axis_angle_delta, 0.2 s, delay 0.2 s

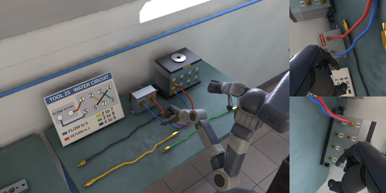R 475 -62 148, 46 -67 -58, 77 63 -11, 19, tips 15 23 124, 15 71 126, 6 43 74, -10 41 66, -22 39 59. L 473 326 119, 47 67 -58, -76 63 12, 19, tips 15 -23 124, 15 -70 125, 6 -44 74, -10 -40 66, -22 -39 60. Base. Camera -323 1006 1220, 61 -43 -67, -58 -82 0

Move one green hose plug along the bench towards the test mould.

right position: -4.0 -3.7 -2.8; rotation: -0.03 0.03 -1.00 17.2; gripper: 1.9; thumb: 0.0 -0.1 0.0; index: 0.0 0.0 0.0; middle: 0.0 0.0 0.0; little: 0.0 0.0 -0.1
left position: -3.9 1.4 -1.4; rotation: 0.00 0.02 1.00 17.1; thumb: 0.0 0.0 0.0; index: 0.0 0.0 0.0; middle: 0.0 0.0 0.0; ring: 0.0 0.0 0.0; little: 0.0 0.0 0.0
base: 0.0 0.0 0.0
